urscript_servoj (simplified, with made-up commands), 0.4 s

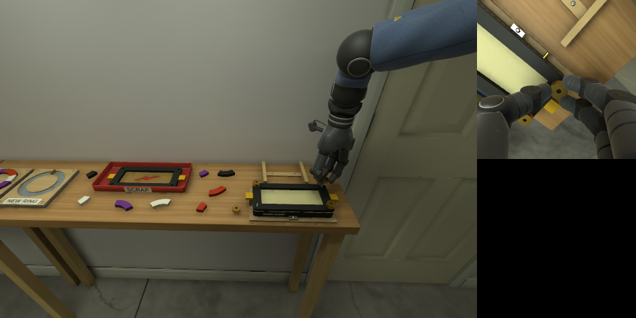R joints 134 36 -135 116 -62 24 -146, 691 -243 964, -1 0 -100, 62 -78 -1, 11, tips 0 -17 176, 15 17 178, -15 15 178. Torso joints 580. Base. Head 2 35. Camera 144 -2 1412, 82 3 -58, 3 -100 0
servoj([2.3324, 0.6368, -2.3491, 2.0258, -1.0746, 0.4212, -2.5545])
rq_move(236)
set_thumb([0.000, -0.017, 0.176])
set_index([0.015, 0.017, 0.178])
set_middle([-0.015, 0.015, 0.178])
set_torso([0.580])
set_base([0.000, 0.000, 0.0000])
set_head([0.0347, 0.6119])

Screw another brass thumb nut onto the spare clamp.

servoj([2.3145, 0.6466, -2.3287, 2.0276, -1.0913, 0.4088, -2.6260])
rq_move(255)
set_thumb([0.000, -0.006, 0.171])
set_index([0.015, 0.009, 0.174])
set_middle([-0.015, 0.007, 0.174])
set_base([0.000, 0.000, -0.0001])
set_head([0.0331, 0.6130])
